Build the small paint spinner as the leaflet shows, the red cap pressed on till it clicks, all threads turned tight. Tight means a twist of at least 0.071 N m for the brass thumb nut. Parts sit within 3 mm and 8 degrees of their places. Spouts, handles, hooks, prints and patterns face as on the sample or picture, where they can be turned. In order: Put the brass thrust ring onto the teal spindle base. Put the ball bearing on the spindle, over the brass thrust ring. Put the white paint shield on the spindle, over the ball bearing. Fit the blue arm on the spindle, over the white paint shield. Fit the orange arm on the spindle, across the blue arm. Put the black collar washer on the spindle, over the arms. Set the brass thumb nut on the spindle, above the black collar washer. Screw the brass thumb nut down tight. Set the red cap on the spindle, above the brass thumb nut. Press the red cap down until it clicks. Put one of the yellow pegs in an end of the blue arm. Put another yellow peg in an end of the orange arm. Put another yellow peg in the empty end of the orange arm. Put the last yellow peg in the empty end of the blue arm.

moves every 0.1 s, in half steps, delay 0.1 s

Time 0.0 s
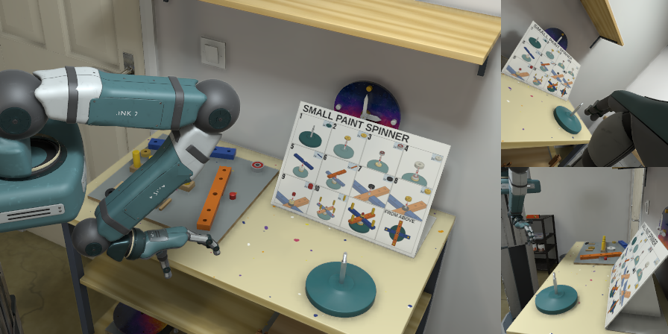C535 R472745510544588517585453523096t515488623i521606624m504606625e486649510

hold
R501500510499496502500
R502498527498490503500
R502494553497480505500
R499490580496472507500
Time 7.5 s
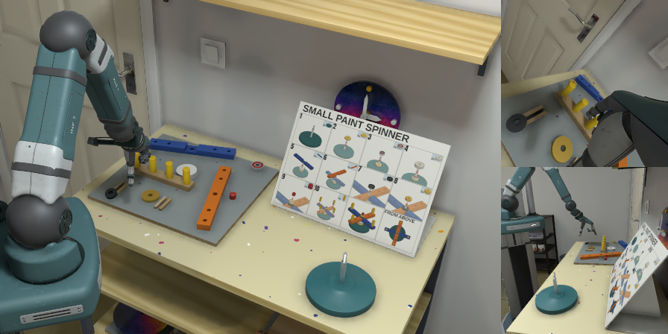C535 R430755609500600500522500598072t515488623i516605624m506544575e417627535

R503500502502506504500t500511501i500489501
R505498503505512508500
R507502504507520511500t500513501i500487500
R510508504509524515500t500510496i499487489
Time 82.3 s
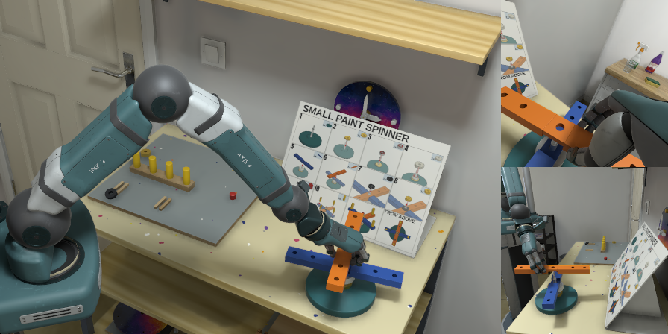C535 R557749519510593535596500473030t516525624i521569625m505569625e466635495

R501542503
R499542502
R498526499
R498512499
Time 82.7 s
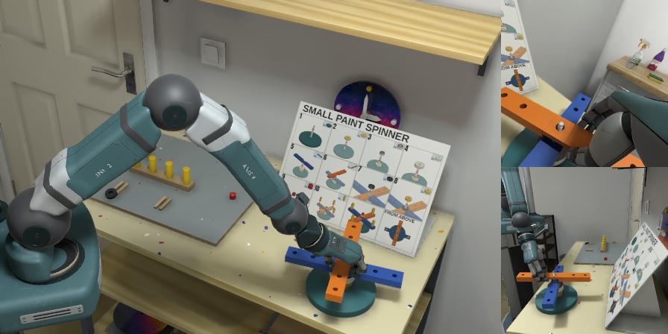C535 R557757519510593535596500473030t516525624i521569625m505569625e470640496

hold
R499502502
hold
R501500503
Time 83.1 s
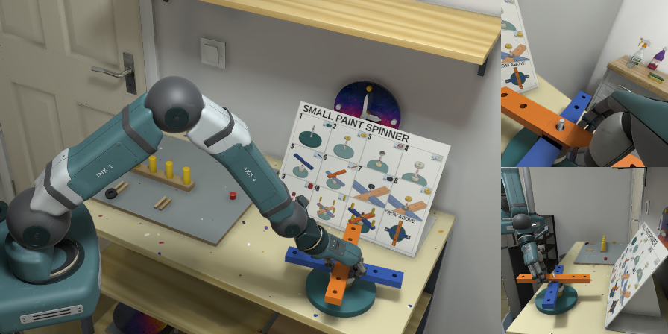C535 R557758519510593535596500473030t516525624i521569625m505569625e470640496

R502500501
hold
R499500497
R498500499
R498504499
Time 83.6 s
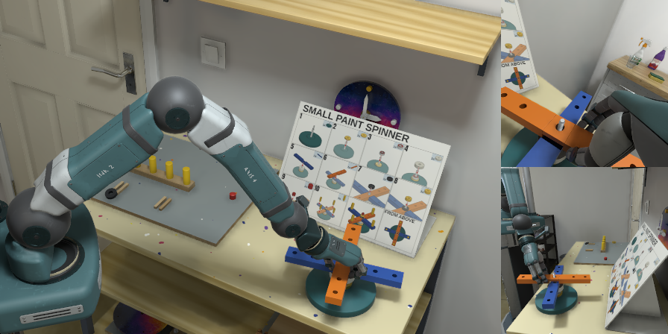C535 R557758519510593535596500473030t516525624i521569625m505569625e470640496

R499506502
R500506500
hold
R500498500
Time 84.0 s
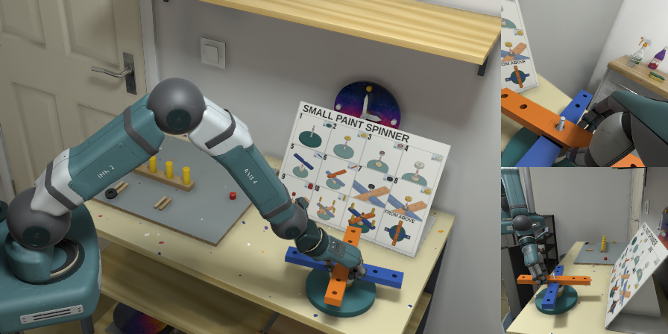C535 R557759519510593535596500473030t516525624i521569625m505569625e471641496

hold
hold
hold
R499500502501500498500
R499502502
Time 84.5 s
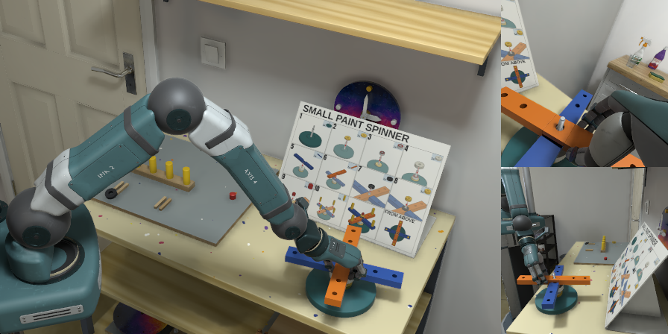C535 R557759519510593535596500473030t516525624i521569625m505569625e471641496

R498504499
R498504499
hold
R499502502
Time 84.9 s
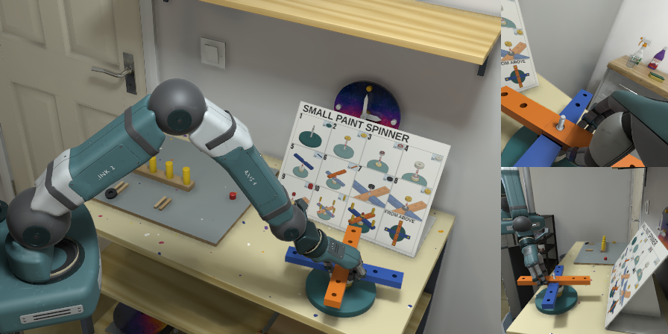C535 R557760519511593535596499473029t516525624i521569625m505569625e471641496

hold
R502500501
R502500501
R500502500
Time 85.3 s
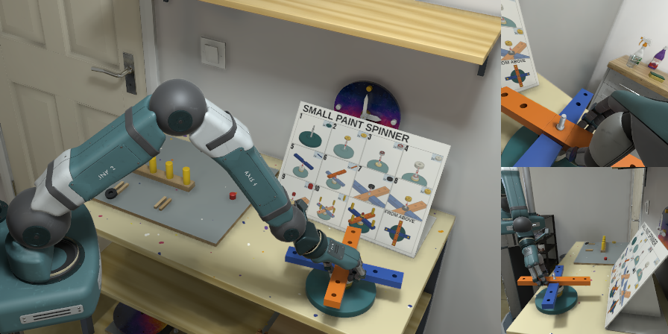C535 R557760519511593535596499473030t516525624i521569625m505569625e471642496

R500508500
R498512499
R498510499
hold
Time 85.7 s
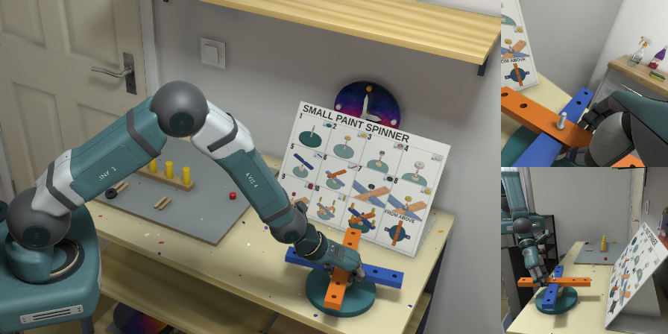C535 R557762519511593535596499473029t516525624i521569625m505569625e472643496

hold
hold
Rt502517495i499488497m500494498
Rt501500500i500499500m500499500
Rt500498500i500502500m500502500
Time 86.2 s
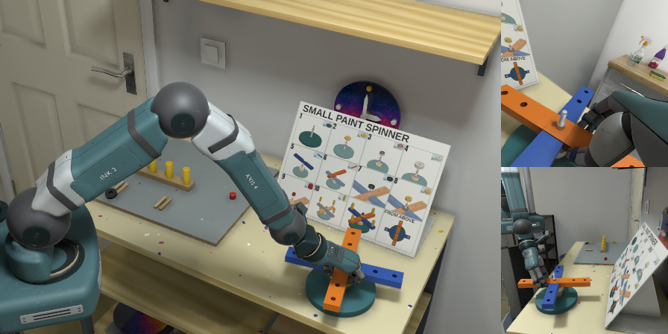C535 R557763519511593535596499473030t516524624i521569625m505569625e472643496

Rt500497500i500504500m500505500
Rt499495500i500506500m500506500
Ri500505500
Rt499498500i500501500m500501500
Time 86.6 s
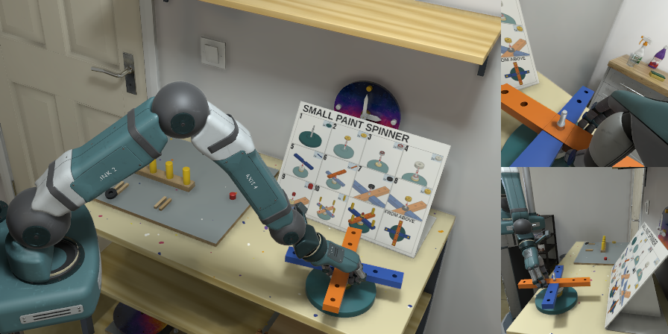C535 R557762519511593535596499473040t516519624i521575625m505574625e472643496

hold
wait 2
R500494500
R500482500
R500474500t500501500
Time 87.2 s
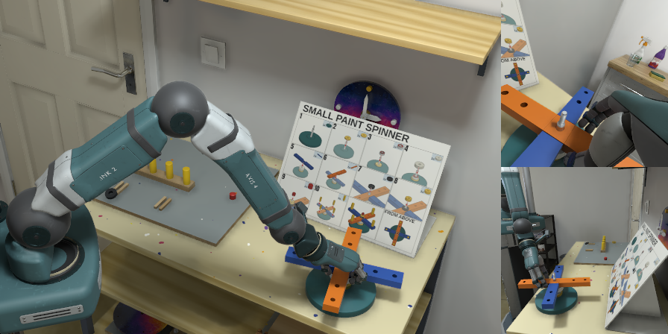C535 R557761519511593535596499473042t515518624i521575625m505575625e471642496

R500472500
R500478500
R500488500
hold
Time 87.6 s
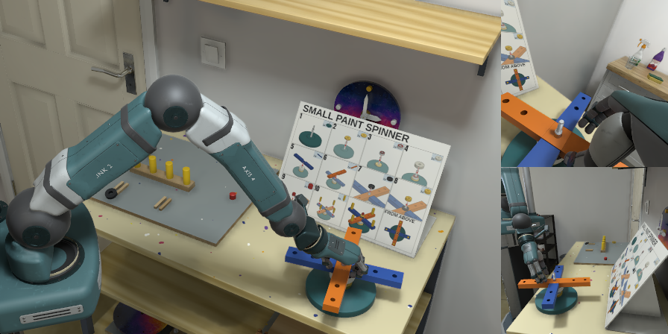C535 R557757519511593535596499473041t516519624i521575625m505575625e469639496

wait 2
Rt500499500i500502500
Rt500493502i499509502m500491497
Rt499482501i496520501m500476479
Rt500474499i495523499m501470459
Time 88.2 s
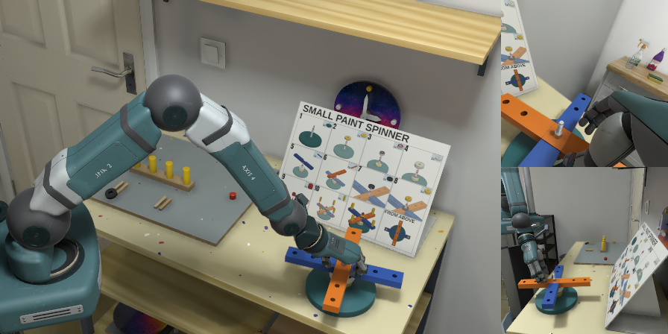C535 R557757519511593535596499473048t515511626i520585627m504563619e469639496

Rt500476497i495521496m502480459
Rm501493476
Rm500500488
Ri500502500m500500495
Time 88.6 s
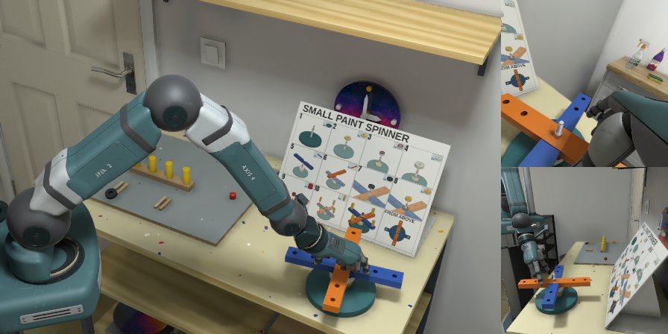C535 R557757519511593535596499473071t515488623i515605623m506544578e469639496

Rm500500496
Rt500506502i500494502
R487494509t500516501i500484501
R470486517500496500500t500516499i500487501
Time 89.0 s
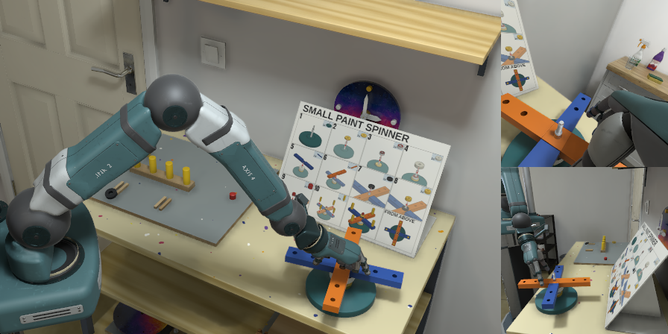C535 R556756519511593535596499473062t515494625i515598625m506544575e469639496

R445482531500492500500i500488494
R422486545500488500500t500507493i500487483
R409492554499484502500t501510486i501488483
R405496556499482502500t500510485i501490489
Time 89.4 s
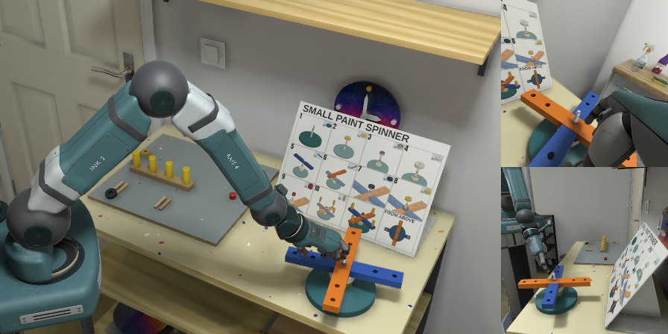C535 R541753528508593536598499481036t516510617i516579611m506544574e461632499

R404498558499482502500t501510489i501497497
R403498560499480502500t500505495i500497500
R405500561499480502500
R405502561500478500500i500499499
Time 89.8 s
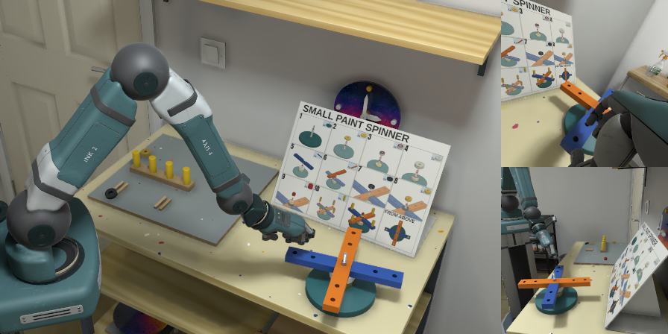C535 R521753539503594535600499495025t516519607i516574608m506544574e453627504

R405504561500478500500t500504499i500496498m500500498
R405504561499476502500t500501500i500499500m501500500
R402504561499476502500t500502500i500497500m500500499
R402504561499474502500t501499500i500502501m500500501
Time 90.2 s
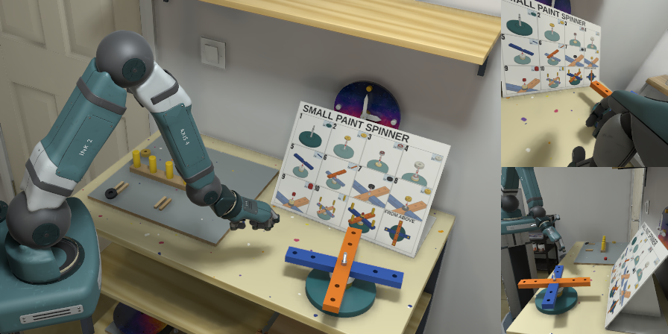C535 R502754551497594534599499511022t516521606i517572607m506544574e446624509

R402506561499474502500t500499500
R405508561500472500500t500499500
R404508562500472500500
R402508561499472502500
